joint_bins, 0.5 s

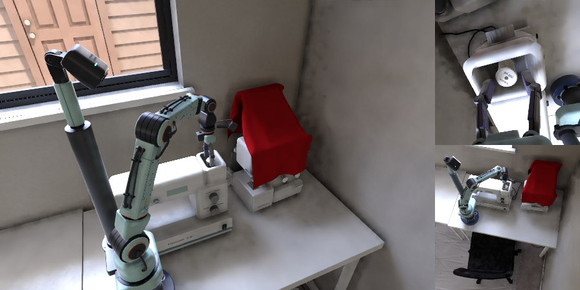R joints -20 20 30 90 30 70 20, 300 235 298, 0 0 -100, 0 -100 0, 44. Camera 52 -485 860, 30 77 -56, 93 -37 -2

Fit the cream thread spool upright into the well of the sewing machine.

54 123 35 72 149 189 88 191
